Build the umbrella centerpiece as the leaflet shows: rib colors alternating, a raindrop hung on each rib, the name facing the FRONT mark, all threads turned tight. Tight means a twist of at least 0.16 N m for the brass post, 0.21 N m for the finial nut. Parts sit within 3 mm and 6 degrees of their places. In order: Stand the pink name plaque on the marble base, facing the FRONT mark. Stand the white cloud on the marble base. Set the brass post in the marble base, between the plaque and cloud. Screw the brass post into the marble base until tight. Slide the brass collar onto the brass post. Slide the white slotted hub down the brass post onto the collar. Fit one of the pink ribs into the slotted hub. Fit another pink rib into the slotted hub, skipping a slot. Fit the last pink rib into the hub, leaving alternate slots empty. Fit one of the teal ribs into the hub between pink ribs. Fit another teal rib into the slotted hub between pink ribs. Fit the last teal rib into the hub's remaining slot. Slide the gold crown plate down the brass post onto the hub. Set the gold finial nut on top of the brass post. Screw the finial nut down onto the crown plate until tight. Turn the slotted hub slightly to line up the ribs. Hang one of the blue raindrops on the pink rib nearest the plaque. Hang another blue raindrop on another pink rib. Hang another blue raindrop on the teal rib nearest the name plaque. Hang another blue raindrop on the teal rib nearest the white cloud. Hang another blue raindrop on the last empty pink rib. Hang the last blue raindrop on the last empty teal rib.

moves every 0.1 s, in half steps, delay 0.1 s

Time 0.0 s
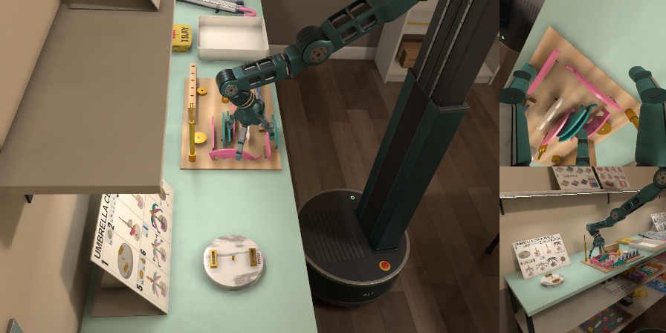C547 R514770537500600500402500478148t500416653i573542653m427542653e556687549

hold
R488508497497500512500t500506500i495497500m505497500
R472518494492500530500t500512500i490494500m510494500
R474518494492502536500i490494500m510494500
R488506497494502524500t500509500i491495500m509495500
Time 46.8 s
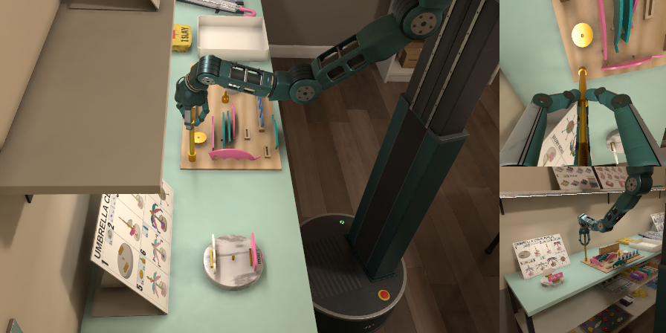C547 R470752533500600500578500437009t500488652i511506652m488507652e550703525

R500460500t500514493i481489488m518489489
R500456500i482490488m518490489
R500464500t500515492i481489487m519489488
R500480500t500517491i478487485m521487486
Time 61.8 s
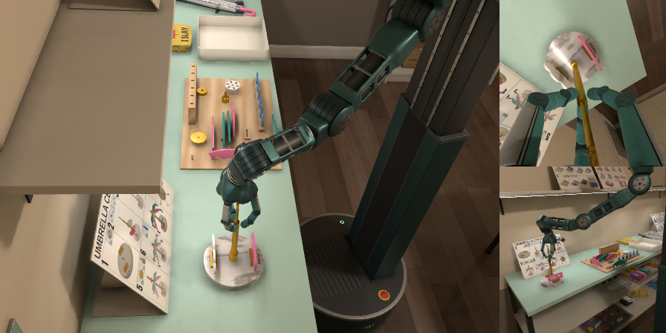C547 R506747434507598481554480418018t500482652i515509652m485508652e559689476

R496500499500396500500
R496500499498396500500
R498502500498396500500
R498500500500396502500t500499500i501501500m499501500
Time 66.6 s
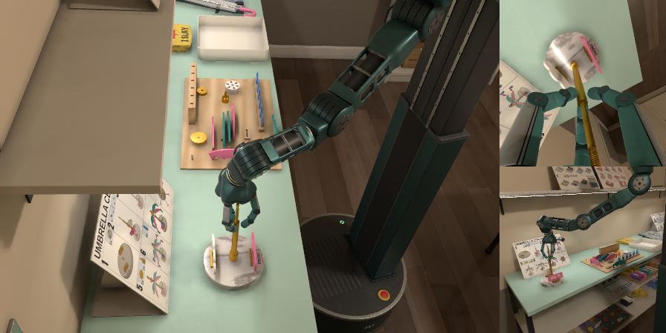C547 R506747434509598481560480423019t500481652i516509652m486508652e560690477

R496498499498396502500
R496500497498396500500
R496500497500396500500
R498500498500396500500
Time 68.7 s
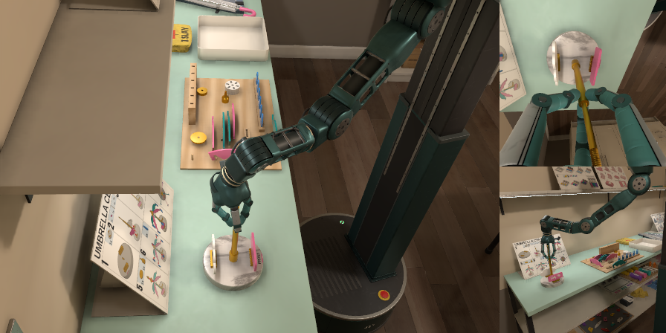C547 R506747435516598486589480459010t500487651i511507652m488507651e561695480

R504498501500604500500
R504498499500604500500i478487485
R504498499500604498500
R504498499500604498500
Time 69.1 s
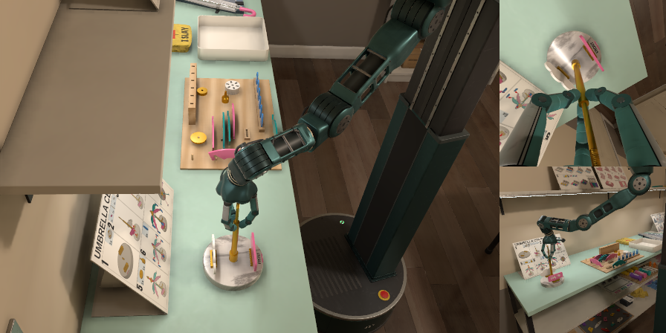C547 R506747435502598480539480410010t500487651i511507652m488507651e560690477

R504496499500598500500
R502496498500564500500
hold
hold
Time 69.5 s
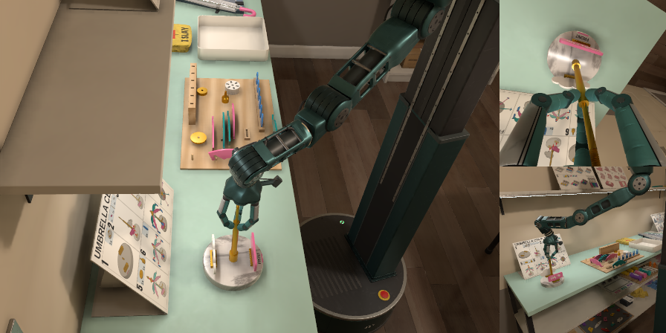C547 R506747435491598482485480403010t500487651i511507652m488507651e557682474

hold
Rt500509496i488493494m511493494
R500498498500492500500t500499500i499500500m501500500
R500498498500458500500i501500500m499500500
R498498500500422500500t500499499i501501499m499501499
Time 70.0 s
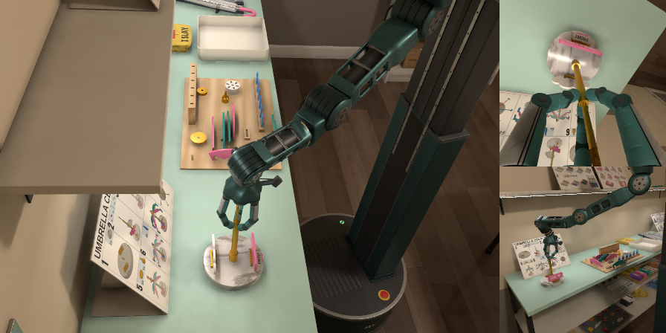C547 R506747435492598481487480403011t500486652i512507653m488507652e556681473

R498500500500402500500t500499499i502501499m498501499
R496500499500398500500
R498502500500396500500
R498502500500394500500
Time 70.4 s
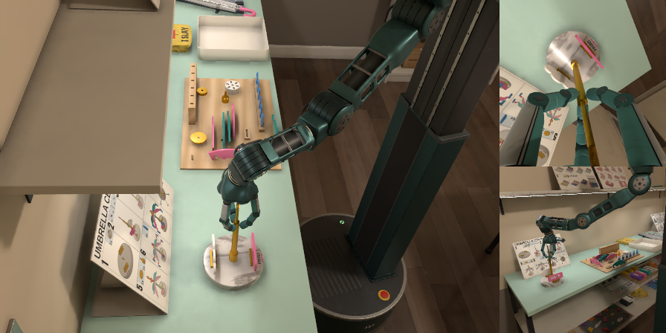C547 R506747434505598480545480413016t500483652i514508652m486508651e559688476

R498502500500396500500
R498500500500396500500
R498500500500396500500
R498500500500396500500
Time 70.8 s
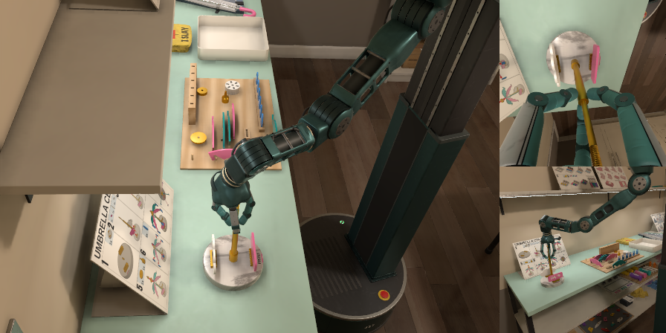C547 R506747434517598489592480466017t500483651i514508652m485508651e561693479

R498500498498396500500
R500500498498402500500
R500500500498436502500
R498500500500474502500
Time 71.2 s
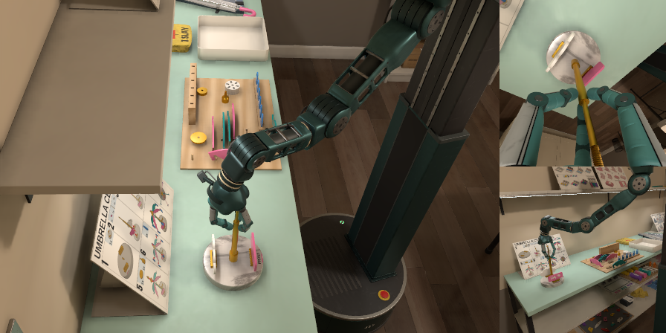C547 R506747434521598503591479536017t500483651i515508652m485508651e560695481

hold
Ri501501500
R502500500t500500501i499499501m500500501
Rt500503501i497498500m502499501
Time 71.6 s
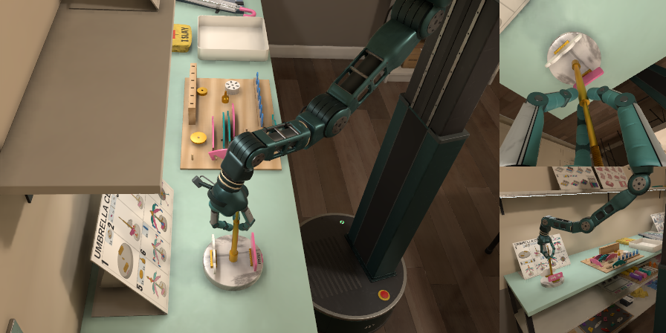C547 R505747434520598505587480546017t500483651i515509652m485508651e559695482

hold
R500500500500502500500t500504500i495497500m503498500
R500500500500508500500t500499500i501500500m504498500
R500500502500542500500t500501500i499499500m501500500
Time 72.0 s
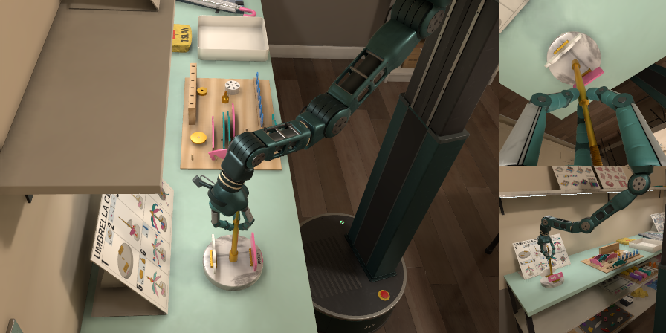C547 R506747434520598505587480546014t500485653i513508653m487508652e560695482

R502500502500578500500t500508496i490494494m509495495
R501500504500598500500t500516492i481489488m517490489
R501500504500602500500t500520489i475486483m523487484
R502500502500604500500
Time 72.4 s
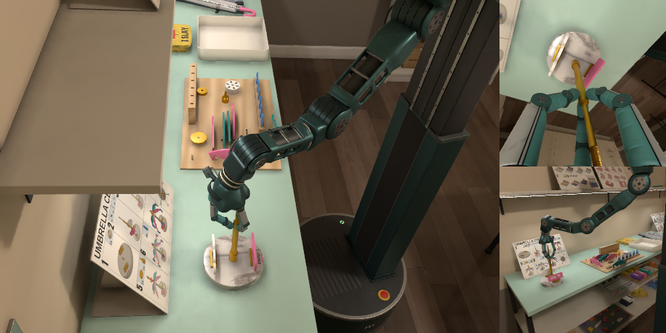C547 R506747434520598495598480503011t500486652i512507652m488507652e561695481

R504498503500606500500i477486484
R504498503500606500500m521488485
R504498501502604500500
R504498501502604500500
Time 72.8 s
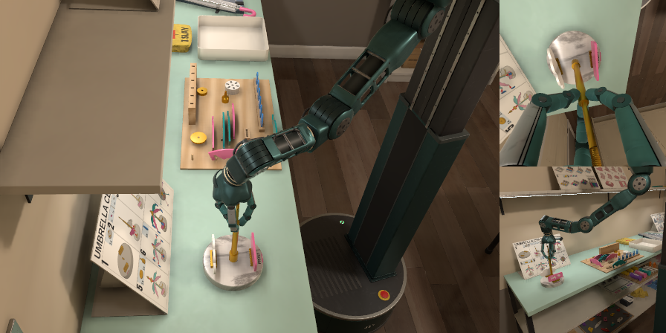C547 R506747435511598482574480436010t500487652i512507652m489506652e561693478

R506498501500604500500
R506498499498604500500
R504498499500596498500
R504498501500562498500
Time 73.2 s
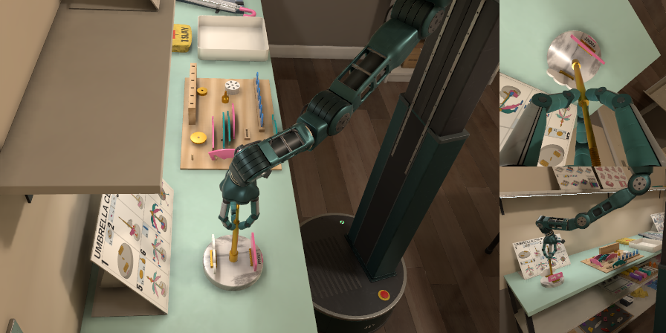C547 R506747435496598479513480403010t500486652i512507652m489506652e558686475

R502498500500526500500
Rt500516491i480487486m519489487
R502498500t500518490i477486484m521488485
Rt500512494i485490491m514492491
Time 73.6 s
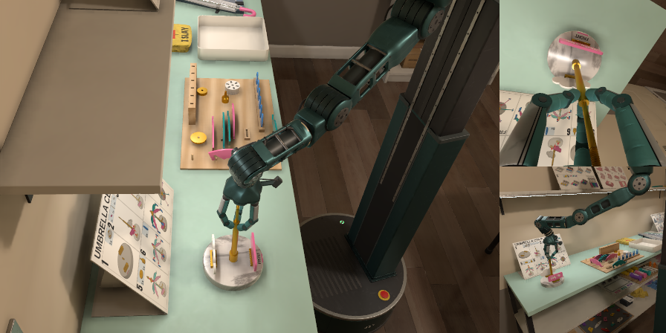C547 R506747435491598482485481403010t500487652i512507652m489506652e556681473

Rt500504498i495497497m505497497
R502498500500492500500t500499500i501500500m499500500
R500498500500458500500t500499500
R498500500498422500500t500498500i501501500m499501500
R498500500500400500500t500498500i502501500m499501500
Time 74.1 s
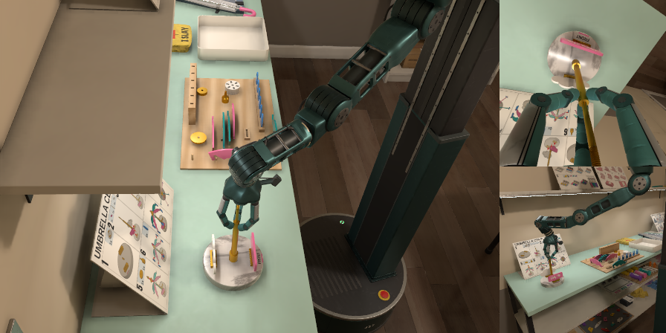C547 R506747435493598481495480402014t500485652i513508652m487508652e557683474

R496500499500396500500t500498499m498501499
R496500499500394500500
R496500499500396500500
R498500500500396500500i501501500
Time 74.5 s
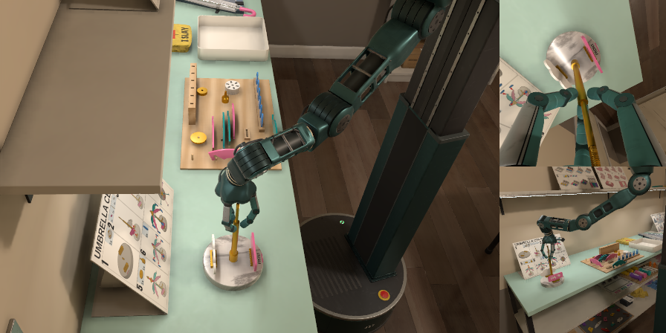C547 R506747434509598481561480423018t500482652i515509652m485508652e560690477

R498500500500396500500t500499501m499501501
R498500500500396500500
R498500498498396502500i501501500
R499500496498396500500
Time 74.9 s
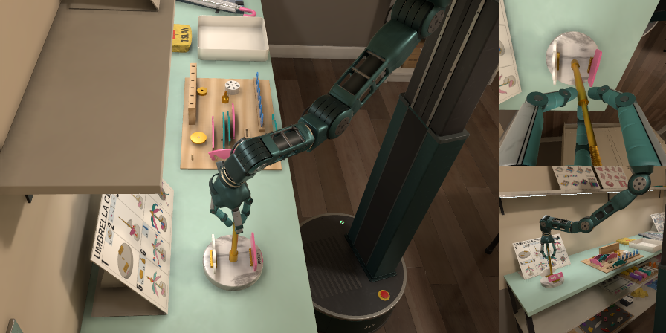C547 R506747434520598492597479484020t500481652i516509652m484509652e561694480

R500502498500402500500
R498500500500436502500
R500500502
R500500502498496500500
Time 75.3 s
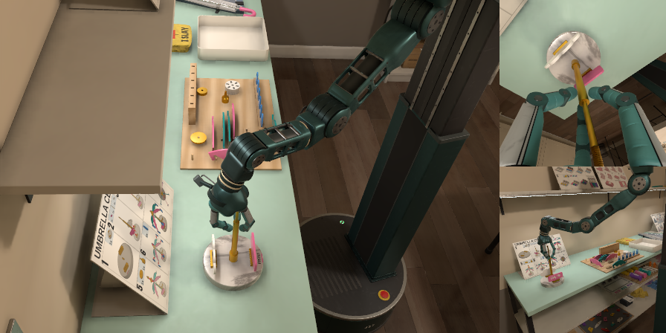C547 R506747434520598505587480544021t500481652i517510652m484509652e560695482

hold
R500500500
Rt500503500i498499500m502499500
Rt500505500i496497500m504498500
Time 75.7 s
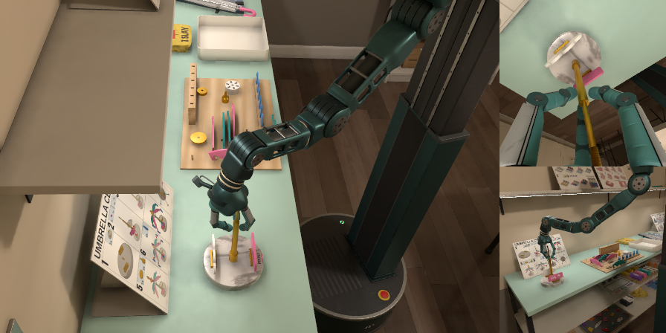C547 R506747434520598504587480546021t500481652i517510652m484509652e559695482

Rt500505500
R502500500500502500500t500505500i495497500m504498500
R502500500500508500500t500500499i499500500m504497500
R502500502502540500500t500504498i494497497m505497497
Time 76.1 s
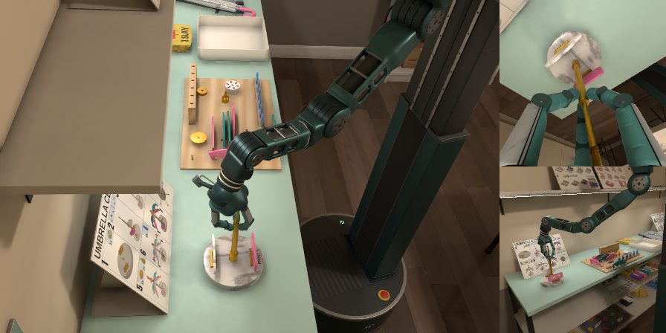C547 R506747434520598504587480545013t500485653i513508653m487508653e560695482

R502500502502576500500t500512494i485492491m514492492
R502500502500600500500t500519490i478487485m521488485
R502500502500604500500t500520489i477486484m522487484
R502498502500606500500
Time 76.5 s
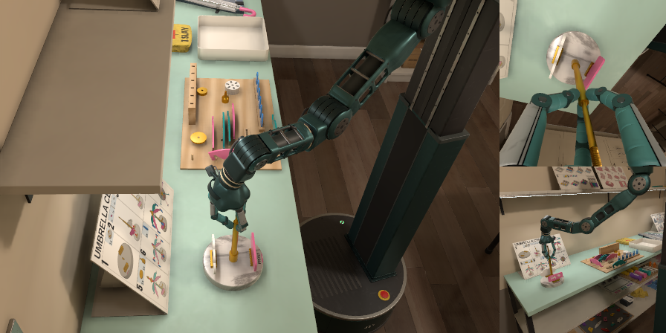C547 R506747434520598493598480494010t500486652i512507652m489506652e561695481

R502498502500604500500
R504498503500604500500i478487485
R504498501502604500500
R504498501502604500500
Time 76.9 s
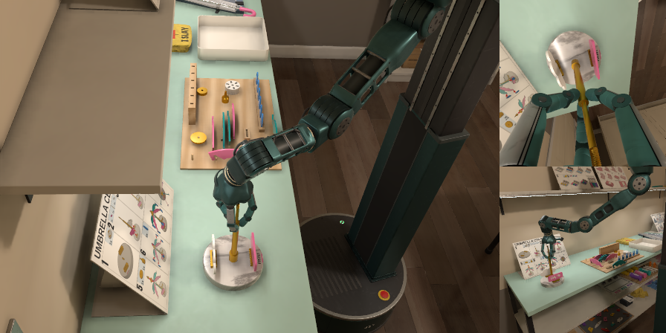C547 R506747435510598482569480430010t500486652i512507652m489506652e561693478

R504498501500604500500
R504498499498604500500
R504498499500598500500
R502496500500564498500
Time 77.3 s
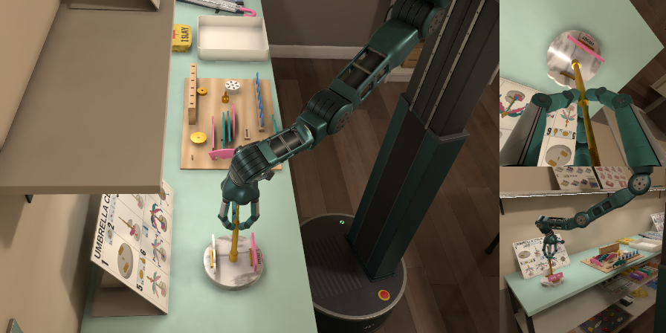C547 R506747435495598480504480402010t500486652i512507652m489506652e558686475

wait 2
Ri479486485m521487485
Rt500515492i484489489m516490489
Rt500505498i494496497m506496497
R500498500500494502500t500499500i501500500m499500500
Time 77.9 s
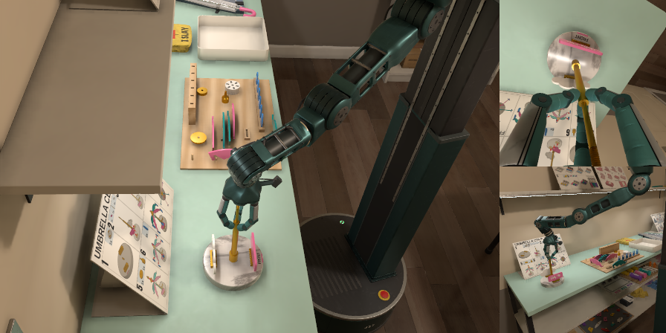C547 R506747435492598482485481403010t500486652i512507652m489506652e556680473

R500498500500460502500t500499500
R500498500500422500500t500498500i501501500m499501500
R498500500500400500500t500498499i502501499m498501499
R496502499500396500500t500498499m498501499
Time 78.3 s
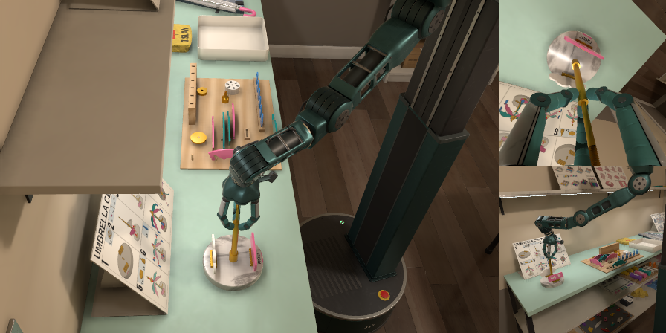C547 R506747435497598480512480403015t500483653i513508652m487508652e558685474

R496502499500396500500
R498500500500396500500m498501500
R498500500500396500500i501501501
R498500500500396500500t500499501m498501501
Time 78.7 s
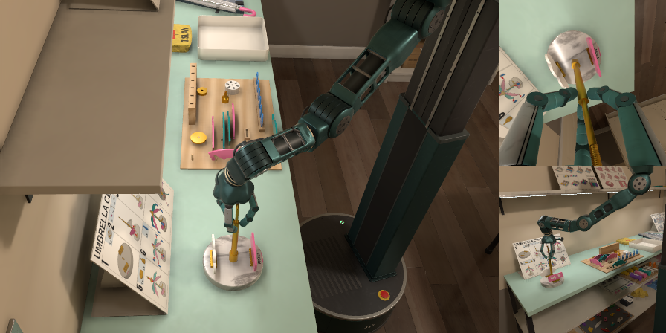C547 R506747434512598483574480436018t500482652i515509652m485509652e560692478

R498500500500394500500i501501501
R498500498500396500500
R498500498498396500500
R500500498498404500500
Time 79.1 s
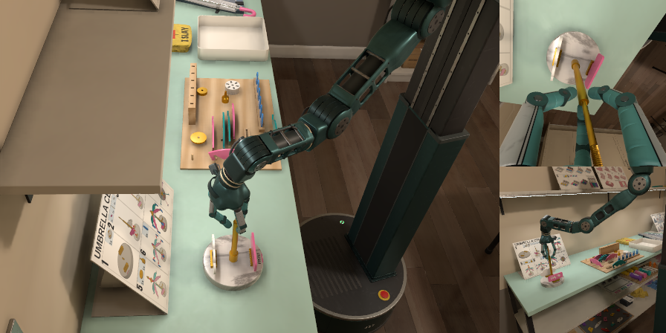C547 R506747434520598496598480502021t500481653i516509653m484509652e560695480

R500500500500438500500
R500500500500474500500
hold
hold
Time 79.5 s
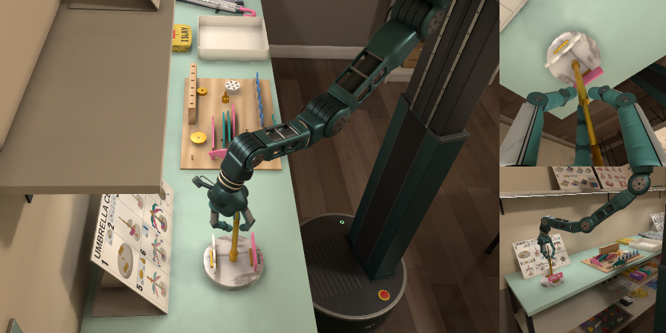C547 R506747434520598505586479546021t500480653i516509653m483510652e559694481

Rt500503500i497499500m502499500
R500500500500502500500t500506500i496497500m504498500
Ri495497500
R500500500500508500500t500506500i495497500m504497500
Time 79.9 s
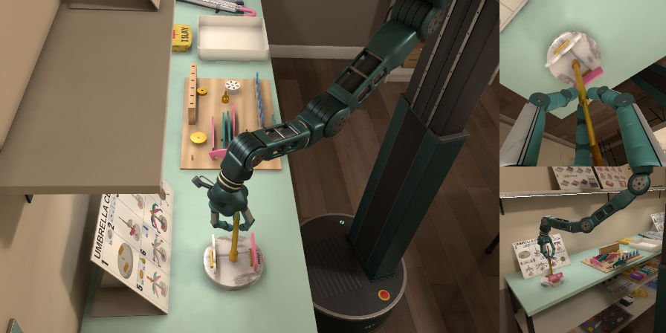C547 R505747434520598505587480545016t500484653i514508653m485508653e559694482

R502500502500540500500t500501500i500500499m504497500
R502500502500578500500t500504498i494497497m505497498
R501502504500598500500t500511494i485491491m513492492
R501502504502604500500t500519489i476486484m520488485
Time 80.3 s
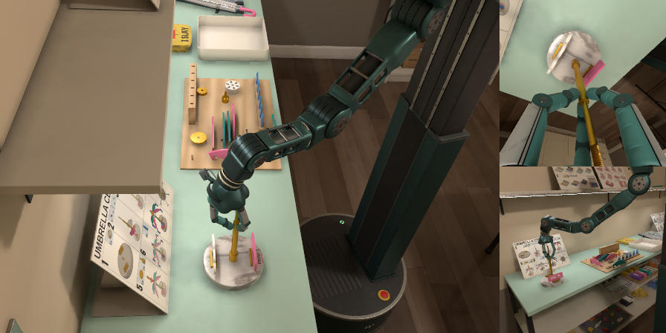C547 R506747434521598497597480512013t500485653i514508653m488507653e560695481

R501500504502604500500t500520488i475485482m522487483
R502500502502604500500i476486483m522488484
R504500503500604500500
R504498501500604500500t500519490
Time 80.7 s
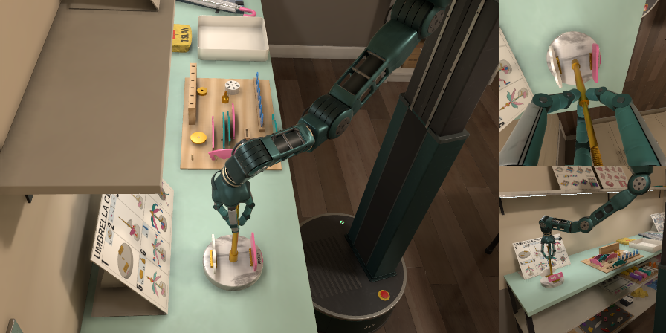C547 R506747435514598484580480444010t500487652i512507652m489506652e561693479

R504498501500604500500
R504500499502604500500
R504500499500604500500
R504500499500598500500
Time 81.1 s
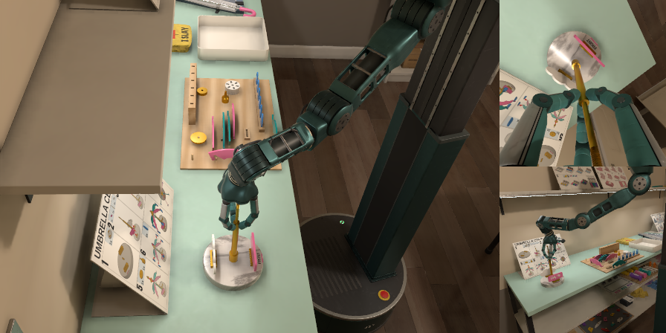C547 R506747435499598480522480404010t500487652i512507652m489506652e559687475

R502500500500564500500
hold
R500498500500504500500t500516491i479487486m519489487
Rt500513493i483489490m515492491
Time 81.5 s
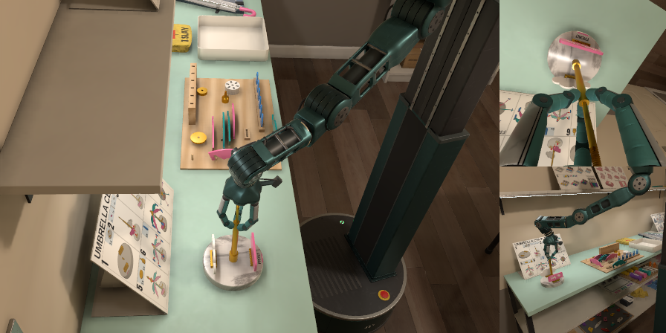C547 R506747435491598482485481403010t500487652i512507652m489506652e556681473

Ri483489490
Rt500514493i483489490
Ri483489489
Rt500507497i491494496m508495496
R500500498t500500499i499500500m501500500
R500500498500478500500t500499500i501500500m499500500
R498500500500438500500t500499500i501501500m499501500
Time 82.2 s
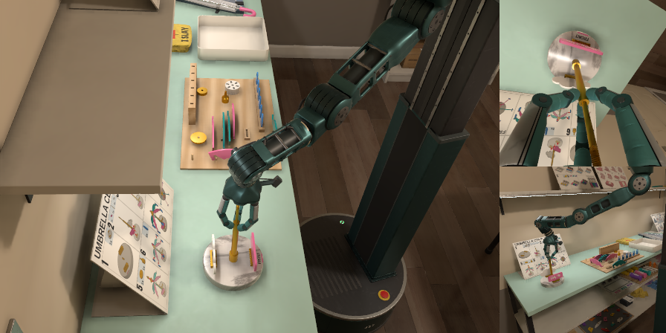C547 R506747435491598482486480403013t500485653i513508653m488507653e556681473

R498502500498408500500t500499499i502501499m498501499
R498500500500398500500t500498499i502501499m498501499
R496500499500396500500t500497499i503502499m497502499
R496500499500396500500i502501500m498501500
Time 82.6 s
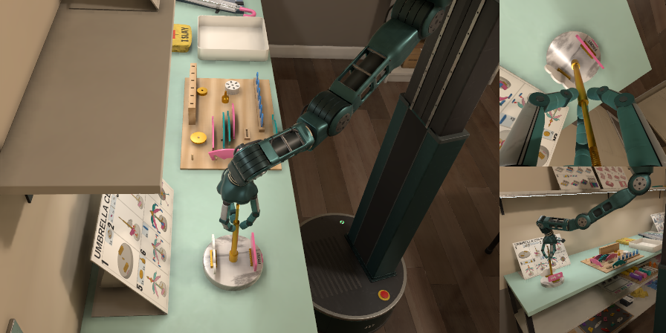C547 R506747435504598480546480413017t500483652i515509652m486508652e559688476

R498502500500396500500
R498500500500396500500
R498500500500396500500t500500501m499500501
R498500500500396500500
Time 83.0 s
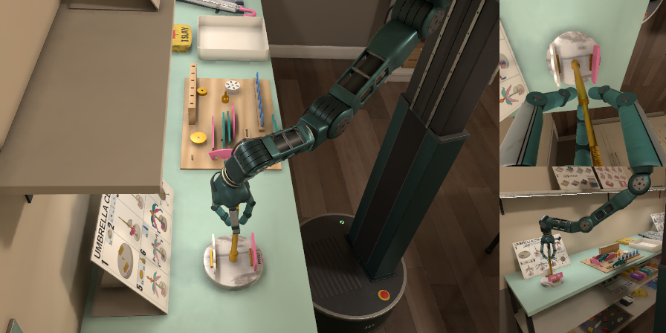C547 R506747434517598489592480467021t500481652i516510652m484509652e560693479

R500500498500396500500
R498498498498396500500
R498500498498418500500
R498500500498456502500
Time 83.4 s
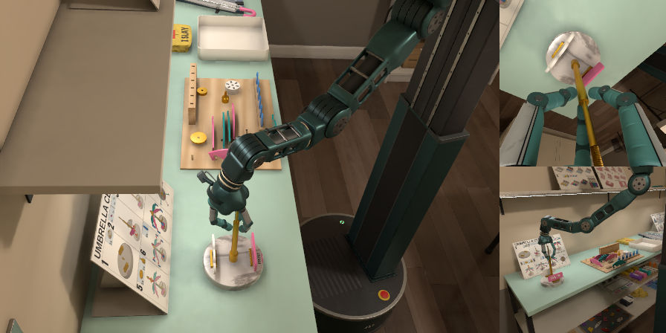C547 R506747434521598503591479536021t500481653i517510652m483510653e560695481

hold
hold
hold
Rt500506500i496498500m505497500
R500500500500502500500
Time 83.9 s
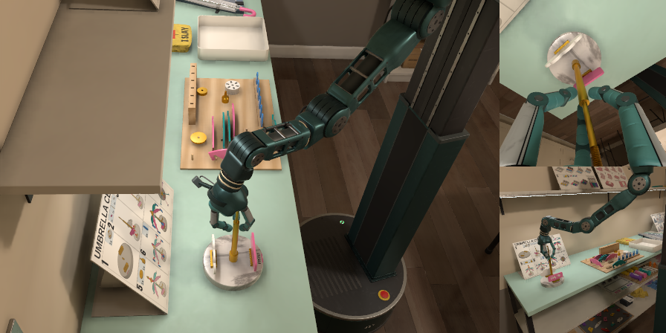C547 R505747434520598505586480546021t500481653i517510652m483510653e559695482

Rt500506500i496498500m505497500
R502500500500508500500i496498500
R502500502500540500500t500505498i495497498m506496497
R501502504502578498500t500512493i486492491m515491490
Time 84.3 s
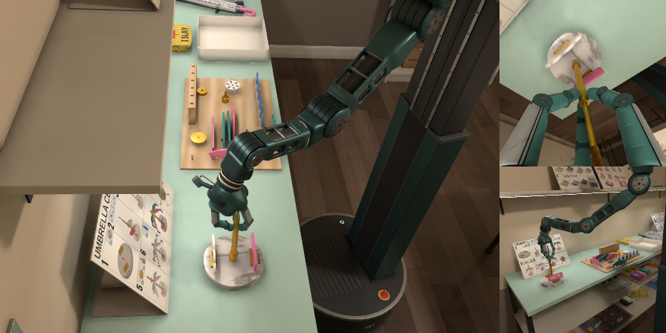C547 R505747434520598504588480544013t500486653i514508653m487508654e560695482

R501502504502598500500t500518490i480488486m522487485
R503500505500604500500t500515492i483490489m519489488
R503500505500604500500t500516491i481489488m520488487
R504500503500604500500t500518490i479488486m522487485
